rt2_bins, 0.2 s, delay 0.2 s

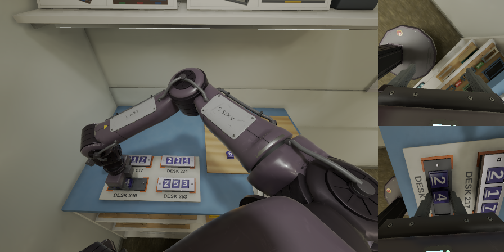R 481 13 33, 0 0 -100, 81 -58 0, 40. L 241 122 30, 7 9 -99, 99 7 7, 110. Base. Head -34 46. Camera 121 -45 640, 57 -39 -72, -57 -82 0

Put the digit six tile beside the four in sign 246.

0 128 127 137 128 128 128 163 128 128 128 128 128 128 0 128 128 128 128 128
